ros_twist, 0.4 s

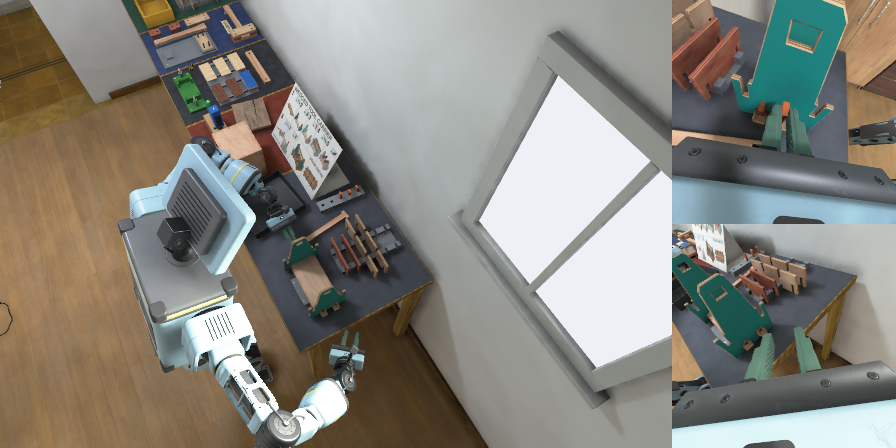R 421 -371 191, 57 67 -47, 77 -64 1, 27. L 416 92 120, 8 -82 -56, -99 -10 1, 8. Base. Camera 165 -735 1791, 23 43 -87, 88 -48 0

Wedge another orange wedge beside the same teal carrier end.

right_twist: {linear: {x: 0.000, y: 0.000, z: 0.000}, angular: {x: 0.00, y: 0.00, z: 0.00}}
right_gripper: {position: 0.027}
left_twist: {linear: {x: -0.042, y: -0.039, z: -0.058}, angular: {x: -0.04, y: 0.00, z: -0.21}}
left_gripper: {position: 0.000}
cmd_vel: {linear: {x: 0.000, y: 0.000}, angular: {z: 0.000}}
